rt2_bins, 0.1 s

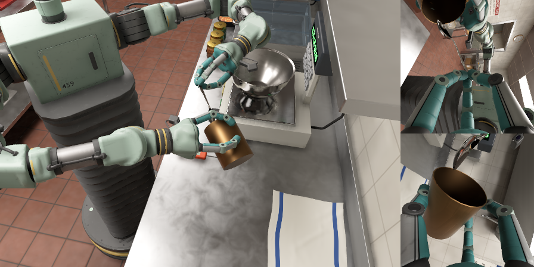R 558 230 390, 27 94 -19, 32 10 94, 73, tips 0 -81 147, 21 16 148, -21 15 148. L 380 265 414, 19 -95 -24, 42 -15 90, 0, tips 0 9 146, 4 -4 145, -6 -3 146. Camera 896 -75 912, -55 36 -76, 55 84 0

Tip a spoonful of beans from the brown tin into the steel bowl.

0 128 128 128 128 128 128 150 128 128 128 128 128 128 128 128 128 137 127 124 128 130 128 226 128 128 128 128 128 128 128 128 128
